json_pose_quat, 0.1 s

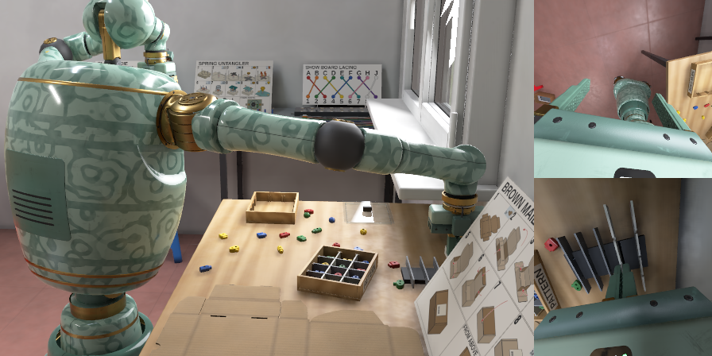R 331 -721 44, 0 0 -100, 44 -90 0, 2. L 487 219 283, 0 0 -100, 0 -100 0, 110. Base. Camera -831 -987 574, 81 51 -29, 53 -85 -1
{"right": {"position": [0.331, -0.721, 0.044], "rotation": [0.002, 0.975, 0.224, -0.002], "gripper": 0.002}, "left": {"position": [0.487, 0.219, 0.283], "rotation": [0.000, -1.000, 0.000, 0.000], "gripper": 0.110}, "base": [0.000, 0.000, 0.000]}

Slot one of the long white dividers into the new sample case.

{"right": {"position": [0.330, -0.694, 0.074], "rotation": [-0.005, 0.973, 0.229, -0.003], "gripper": 0.000}}
